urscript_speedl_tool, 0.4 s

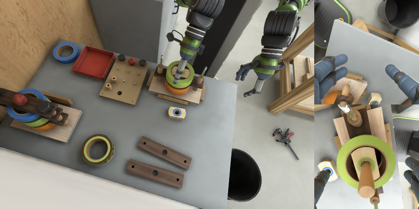R 131 553 423, -3 100 2, 40 -1 92, 120, tips 0 -69 146, 12 68 147, -12 68 147. L 376 575 360, -11 99 -8, 6 -8 -100, 60, tips 0 39 146, 12 -38 147, -12 -37 147. Base. Camera 1521, 5 91 42, 100 -6 0

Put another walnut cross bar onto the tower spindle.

speedl(in_tool([0.156, -0.032, -0.053, 0.02, -0.03, 0.36]), a=5) # right
rq_move(12) # right
set_thumb([0.000, 0.000, 0.000]) # right
set_index([0.000, 0.000, 0.000]) # right
set_middle([0.000, 0.000, 0.000]) # right
speedl(in_tool([-0.184, 0.134, 0.080, 0.10, 0.05, 0.28]), a=5) # left
rq_move(134) # left
set_thumb([0.000, 0.000, 0.000]) # left
set_index([0.000, 0.000, 0.000]) # left
set_middle([0.000, 0.000, 0.000]) # left
set_base([0.000, 0.000, 0.000])
